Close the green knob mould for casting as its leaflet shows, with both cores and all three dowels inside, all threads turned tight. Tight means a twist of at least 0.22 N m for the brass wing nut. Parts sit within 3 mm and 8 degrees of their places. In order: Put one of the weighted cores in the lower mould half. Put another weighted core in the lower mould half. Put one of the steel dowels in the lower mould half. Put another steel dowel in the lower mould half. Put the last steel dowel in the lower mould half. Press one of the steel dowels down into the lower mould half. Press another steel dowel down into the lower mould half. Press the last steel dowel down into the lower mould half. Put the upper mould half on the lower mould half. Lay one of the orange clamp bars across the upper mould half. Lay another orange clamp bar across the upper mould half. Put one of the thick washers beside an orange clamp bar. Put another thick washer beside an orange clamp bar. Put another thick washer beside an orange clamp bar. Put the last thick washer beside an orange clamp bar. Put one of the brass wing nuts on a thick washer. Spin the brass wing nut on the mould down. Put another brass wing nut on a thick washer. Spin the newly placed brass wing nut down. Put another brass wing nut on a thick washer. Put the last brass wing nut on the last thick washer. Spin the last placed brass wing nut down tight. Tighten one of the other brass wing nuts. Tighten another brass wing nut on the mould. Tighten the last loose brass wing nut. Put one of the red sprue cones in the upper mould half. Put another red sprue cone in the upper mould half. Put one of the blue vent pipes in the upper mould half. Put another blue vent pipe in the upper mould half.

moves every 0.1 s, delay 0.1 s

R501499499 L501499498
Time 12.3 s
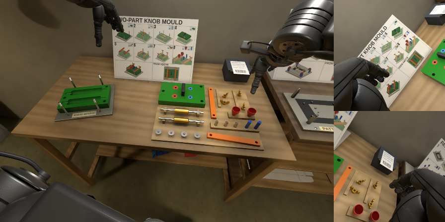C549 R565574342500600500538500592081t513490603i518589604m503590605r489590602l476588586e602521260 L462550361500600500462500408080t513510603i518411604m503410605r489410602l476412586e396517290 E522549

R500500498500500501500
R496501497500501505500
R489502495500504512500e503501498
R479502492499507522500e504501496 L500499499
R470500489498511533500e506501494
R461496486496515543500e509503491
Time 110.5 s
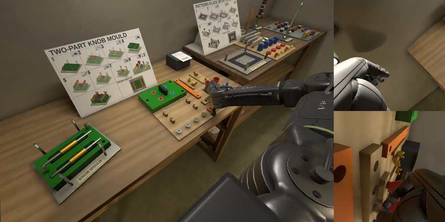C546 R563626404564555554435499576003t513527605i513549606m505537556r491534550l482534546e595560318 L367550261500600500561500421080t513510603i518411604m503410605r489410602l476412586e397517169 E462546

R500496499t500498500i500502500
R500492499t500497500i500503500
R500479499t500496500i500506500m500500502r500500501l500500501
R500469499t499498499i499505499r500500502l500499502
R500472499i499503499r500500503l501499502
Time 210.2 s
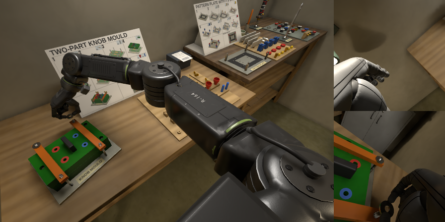C546 R412609347501600496411499454010t514523591i515553592m505538554r491535548l482535543e499561331 L368551261500600500561500421080t513510603i518411604m503410605r489410602l476412586e398518169 E462546

R501501499
R501503499
R501507499
R502510500
R502511500
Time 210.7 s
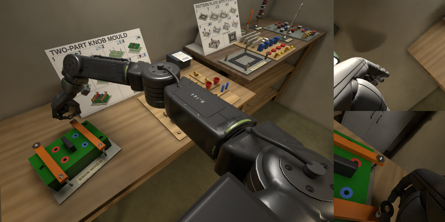C546 R412611347501600496411499454010t514523591i515553592m505538554r491535548l482535543e498562331 L368551261500600500561500421080t513510603i518411604m503410605r489410602l476412586e398518169 E462546

R502510499
R502507499
R502504499
hold
hold
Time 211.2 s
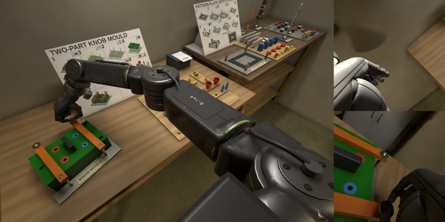C546 R412614347501600496411499454010t514523591i515553592m505538554r491535548l482535543e498564330 L368551261500600500561500421080t513510603i518411604m503410605r489410602l476412586e398518169 E462546

hold
R501500500
hold
R501501499
R502502499
R502504499
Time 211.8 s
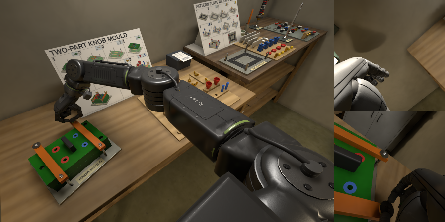C546 R412615347501600496411499454010t514523591i515553592m505538554r491535548l482535543e498564330 L368551261500600500561500421080t513510603i518411604m503410605r489410602l476412586e398518169 E462546

R502505500
hold
hold
R502500499
hold
hold
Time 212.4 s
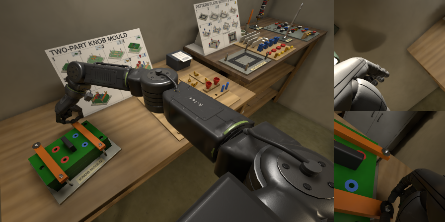C546 R412617347501600496411499454010t514523591i515553592m505538554r491535548l482535543e498565330 L368551261500600500561500421080t513510603i518411604m503410605r489410602l476412586e398518169 E462546

hold
R502499500500499500500t500502499i500497498
Rt501500500i500499500
Rt500499500i500501500
R502498499t499498500i500502500
R502496499t499497500i500503500e500495499
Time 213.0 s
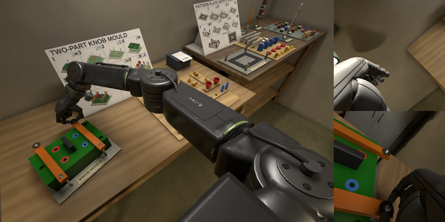C546 R412617347501600496412499453010t515523591i515553592m505538554r491535548l482535543e497565330 L368551261500600500561500421080t513510603i518411604m503410605r489410602l476412586e398518169 E462546

R502492499t499495500i499507500m500499503r500498502l500500502
R502484499t500497500m500499506r500499505l500500503
R501477499i499504499m500499506l500499502
R501479499i500501499m500500504r500500503l501498503
Rm500500502r500499502l501498503
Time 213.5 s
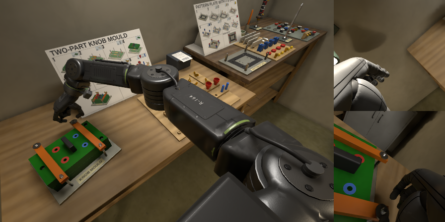C546 R412613347501600496412499453018t514518591i514561592m505536560r491534552l482534546e498563330 L368551261500600500561500421080t513510603i518411604m503410605r489410602l476412586e398518169 E462546

Rr500500502l501499503
R502498500m500500501
Rr500500501
Rr500500501l500500501
Ri500501502m500500501
Rt500496506i500507508m499501510
Rt500485512i501517513m499509527
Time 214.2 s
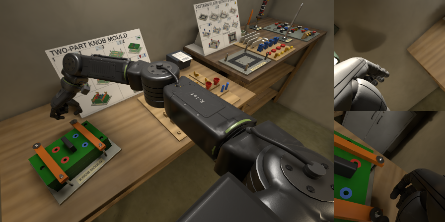C546 R412610347501600496412499453018t514518591i514561592m505536562r491534555l482533550e498561330 L368551261500600500561500421080t513510603i518411604m503410605r489410602l476412586e398518169 E462546

Rt500476512i504522510m499533539
Rt499478506i506519504m501550531
Ri503508500m501537515
Rt499494499i503504500m501524502
hold
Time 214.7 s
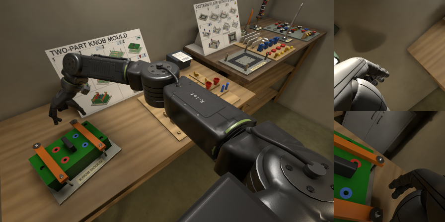C546 R412610347501600496412499453079t513492604i519587605m505580606r491534555l482533550e498561330 L368551261500600500561500421080t513510603i518411604m503410605r489410602l476412586e398518169 E462546

hold
Ri500501500
Rt500501500i500498501m500499500
R507491500501502500500t500506501i500490501m500494499
R514480501501503500500t500511501i500486501m500488500
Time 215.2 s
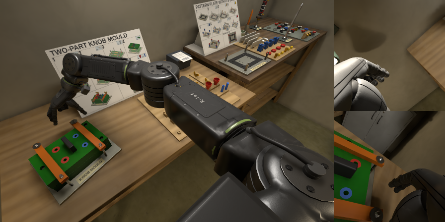C546 R412610347501600496412499453081t513490603i520589604m505589606r491534555l482533550e498561330 L368551261500600500561500421080t513510603i518411604m503410605r489410602l476412586e398518169 E462546

R533476504501504501500t500515501i500489500m500488500
R553483506500505501500t500512500i500491499m500488500e563486529
R570493509500505500500t500504500i500496500m500495500e578490528
R579502510500506500500t500504500i500496500m500495500e582494522
R581506510500505500500t500505500m500499500e582499514
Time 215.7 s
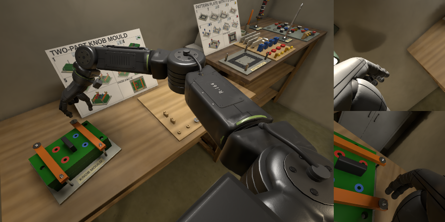C546 R423603349500600497409499458054t513506605i520572605m505574605r491534555l482533550e517556340 L368551261500600500561500421080t513510603i518411604m503410605r489410602l476412586e398518169 E462546

R582509509500505500500t499500500i500499500e581502506
R581509509500505499500t500501500i500499500m500499500e577502499
R581509510500506499500t500505500i500496500m500496500r500500499l500500499e575504492
R581509510500506499500t501500500i500499500m500499500r501500500l501500500e572502487
R582509510500505499500t500499500i500501500m500499500r500500501
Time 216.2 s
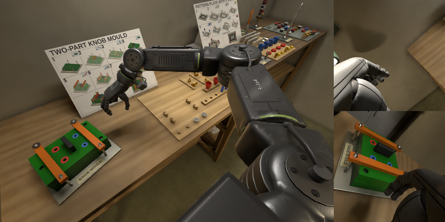C546 R459606353499600498406499466048t512509605i520569605m505570605r491534555l482533550e551556342 L368551261500600500561500421080t513510603i518411604m503410605r489410602l476412586e397518169 E462546

R581509510500505499500t500498500r500500501l500500501
R581509510500505499500
R581509510500506500500
R581509510500506499500
R581509510500505499500
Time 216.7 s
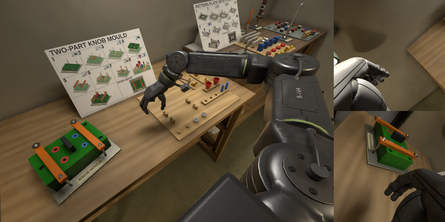C546 R489610357499600499404499473048t513509605i520570605m505570605r492534556l482532550e579557331 L368551261500600500561500421080t513510603i518411604m503410605r489410602l476412586e397518169 E462546

R580509510501505499500
R575512509501505499500
R567515508501506499500
R552520506501506499500
R535523504500506499500
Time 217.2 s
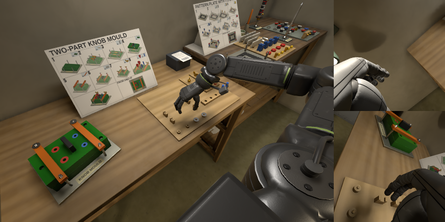C546 R524615361499600500402499481048t513509605i520570605m505570605r492534556l482533550e597557316 L367551261500600500561500421080t513510603i518411604m503410605r489410602l476412586e397518169 E462546

R519519501
R508512500
R503504499501501500500
hold
R500499499
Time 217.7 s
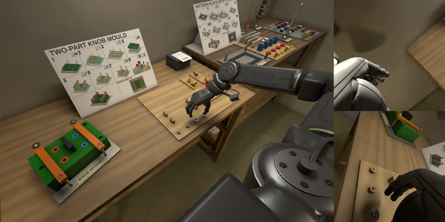C546 R533622362500600500401500487048t513509605i520570605m505570605r492534556l482533550e600557313 L367551261500600500561500421080t513510603i518411604m503410605r489410602l476412586e397518169 E462546

hold
R499502499t500503500i500496500m500496500
R499510499500499500500t500504500i500495500m500495500
R498517499499499500500t500505500i500495500m500495500
R499520499t500504500i500495500m500495500
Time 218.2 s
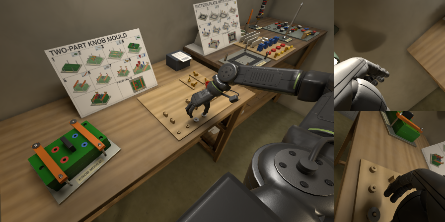C546 R533623362500600501401500487042t513512605i520566605m505566605r492534556l482533550e600557313 L367551261500600500561500421080t513510603i518411604m503410605r489410602l476412586e397518169 E462546

R500519499t500504500i500495500m500495500
R500514499t500504500i500495500m500495500
R500510499t500505500i500495500m500495500
Rt500505500i500495500m500495500
Rt500505500i500495500m500495500
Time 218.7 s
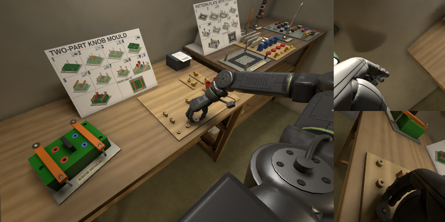C546 R533630362500600500401500486029t513517605i520559605m505559605r492534556l482533550e598558315 L367551261500600500561500421080t513510603i518411604m503410605r489410602l476412586e397518169 E462546

R500499499501499500500t500505500i500495500m500495500
R500499499t500505500i500495500m500495500
Rt500503500i500494500m500494500
R500499499500500500500t500503499i500498499m500498499
Rt500509497i499497498m500498498r500500498l500500499
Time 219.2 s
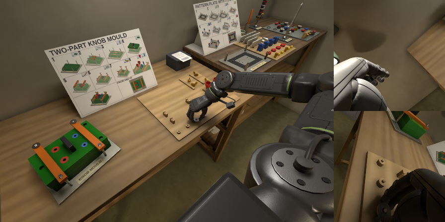C546 R533630362500600501401500486018t513521605i520552606m505552606r492534556l482533550e598558315 L367551261500600500561500421080t513510603i518411604m503410605r489410602l476412586e397518169 E462546

Rt501513497i499497499m500497498l501500498
R500489499t501511497i499496499r500500497
R499475499t501509498i499494499l501501498
R486463494500499500500m500495498r500500498l501500498
R467460487500497500500i499494498r500500498l501500498
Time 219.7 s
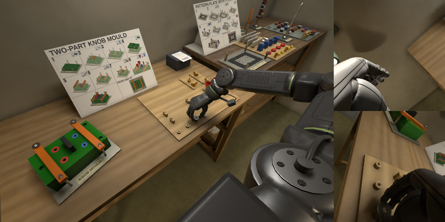C546 R533628362500600500401500486017t513524604i520554606m505553605r492534553l483533548e598557314 L367551261500600500561500421080t513510603i518411604m503410605r489410602l476412586e397518169 E462546

R448466479
R435476475500496500500r500500498l500500498
R429484472500496500500
R427488470500496500500r500500498l500500498e466502532 Le500500500
R428489467500496501500e462499533
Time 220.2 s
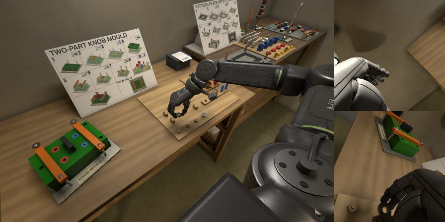C546 R512615355501600500402501481017t513523605i520553605m505552605r492533550l483533545e594558320 L367551261500600500561500421080t513510603i518411604m503410605r489410602l476412586e397518169 E462546

R429489465500496501500
R431489463500497501500r500501498l500501499
R431489461500497500500
R432489459500497501500
R433489458500496501500e439495526
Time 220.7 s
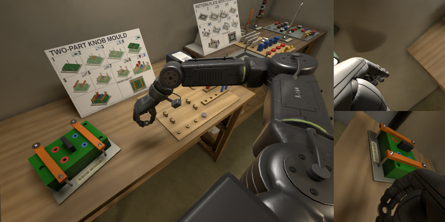C546 R480610340501600500403501476017t513523605i520553605m505552605r492534548l482534544e576557333 L368551261500600500561500421080t513510603i518411604m503410605r489410602l476412586e397518169 E462546

R435489456500496501500e436494521
R436489454500496501500m500496499r499501499l500501499e433492517
R438489451500496501500e429493511
R439489450499496501500e429491506
R441490448
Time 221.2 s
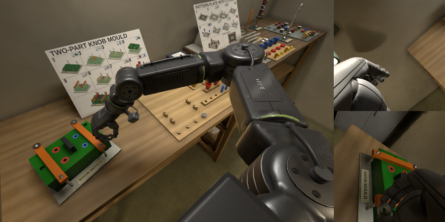C546 R452606321501600501405501470017t513523605i520553605m505552606r491535547l482535543e549555342 L368551261500600500561500421080t513510603i518411604m503410605r489410602l476412586e397518169 E462546

R443489447500497500500
R448493449500497501500
R454498453500496501500
R464507463500496501500e452504487
R476515474500496501500e465507489
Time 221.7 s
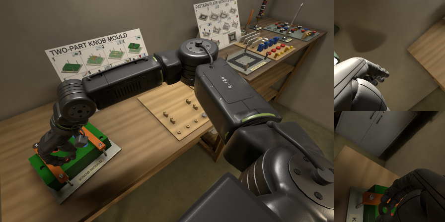C546 R431603302501600500406501466017t513523605i520553605m505552606r491535547l482535543e521552341 L368551261500600500561500421080t513510603i518411604m503410605r489410602l476412586e398518169 E462546

R487515486
R495510494
hold
Rt502509498m500496498r500501500
hold
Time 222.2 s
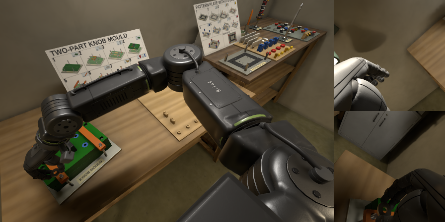C546 R424608295501600500407501463017t513523605i520553605m505552606r491535547l482535543e512554338 L368551261500600500561500421080t513510603i518411604m503410605r489410602l476412586e398518169 E462546

hold
hold
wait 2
R502500501
hold
hold
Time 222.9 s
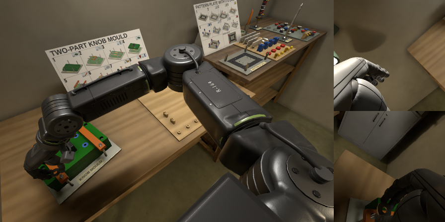C546 R424608295500600500407500463017t514523605i520553605m505552605r491536547l482535543e512554338 L368551261500600500561500421080t513510603i518411604m503410605r489410602l476412586e397518169 E462546

R501499500
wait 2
R502501500499500499500
R502503501498500498500
R502507501
R502510500
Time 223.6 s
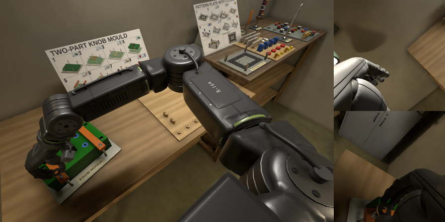C546 R424609296502600499407501463017t514523605i520553605m505552605r491536547l482535543e512555338 L368551261500600500561500421080t513510603i518411604m503410605r489410602l476412586e397518169 E462546

R502511500
R501509500
R501507500
hold
R501502500
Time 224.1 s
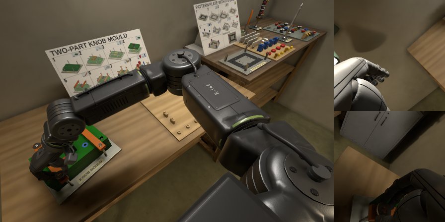C546 R424613296502600498407502463017t514523605i520553605m505552605r491536547l482535543e511557338 L368551261500600500561500421080t513510603i518411604m503410605r489410602l476412586e397518169 E462546

hold
Rt500510498
hold
hold
R502500499
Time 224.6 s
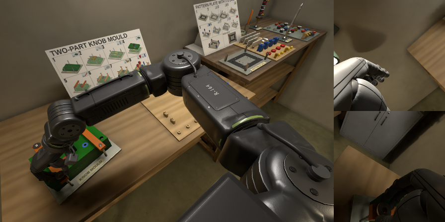C546 R424613296502600498407502463017t513523605i520553605m505552605r491536547l482535543e511558338 L368551261500600500561500421080t513510603i518411604m503410605r489410602l476412586e397518169 E462546

hold
R502501499
R502502500
hold
hold
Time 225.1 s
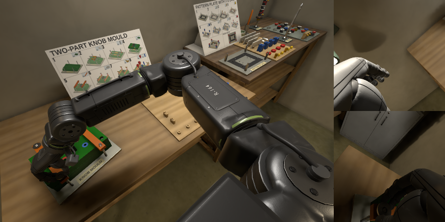C546 R425614296502600498407502463017t513523605i520553605m505552605r491536547l482535543e511558338 L368551261500600500561500421080t513510603i518411604m503410605r489410602l476412586e397518169 E462546

R501500500
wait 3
Rt501507498i499496499m500498499
R502499500500499500500t500502500i500499500m500499500
Rt500499500i500501500m500501500
Rt500499500i500501500m500501500
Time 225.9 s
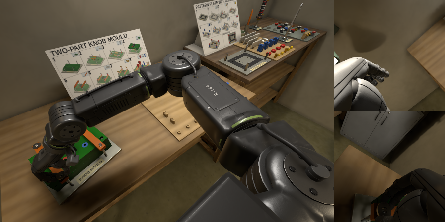C546 R425614296502600498407502462018t513522605i520553606m505553605r491536547l482535543e512558338 L368551261500600500561500421080t513510603i518411604m503410605r489410602l476412586e397518169 E462546

R501497500t500499500i500502500m500502500
R502492501500501500500t500498500i500503500m500502500
R508481507500503501500t500495500i500506500m500506500r500499501l500500501
R518472516500505501500t500491500i500510500m500511500r500498503l501498502
R533475532500506501500t500489500i500512500m500514500r500499505l500499503e541484512
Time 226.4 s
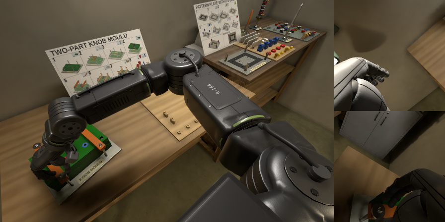C546 R426611297502600498407501464028t513518605i520559606m505558605r491535548l482535543e513557338 L368551261500600500561500421080t513510603i518411604m503410605r489410602l476412586e398518169 E462546

R546486546500507500500m500510500
R555497555500507500500r500500502l500499505
R559503557500507500500r500500502
R562506556500507500500
R563506554500507499500r500500502e571505495
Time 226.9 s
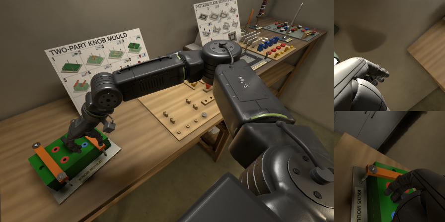C546 R445606316500600498404500473048t513509605i520569606m505570605r492534553l482532549e535554343 L368551261500600500561500421080t513510603i518411604m503410605r489410602l476412586e397518169 E462546

R565507552500507499500r500500502e571502490
R567507550500507499500
R568507548501507500500
R570507546501507500500
R571507543501507500500
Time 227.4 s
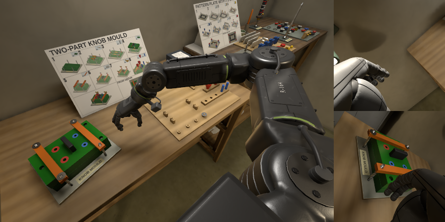C546 R469608336500600498402500482049t513508605i520569606m505570605r492534555l482532550e565556338 L368551261500600500561500421080t513510603i518411604m503410605r489410602l476412586e397518169 E462546

R573506541500508499500
R574507539500508499500
R574506537500508499500
R575507535501507499500
R576506533501507499500
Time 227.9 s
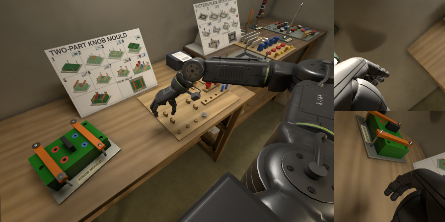C546 R502611354500600499400500495049t513508605i520569606m505570605r492534555l482532550e588557325 L368550261500600500561500421080t513510603i518411604m503410605r489410602l476412586e397518169 E462546

R577506530501507500500
R577507528500507500500
R571510524500507500500
R562514521500507499500e514502482 Le500499501
R546519515501507499500
